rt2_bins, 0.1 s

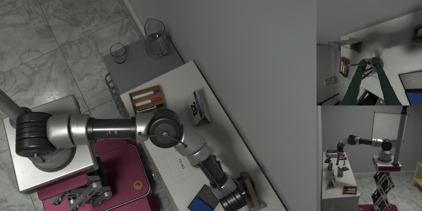R 597 -223 149, 14 64 -75, 31 -75 -58, 17. Camera 330 -436 1561, 9 35 -93, 94 -35 -4

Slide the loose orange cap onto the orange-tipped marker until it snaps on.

0 127 131 124 128 127 128 210
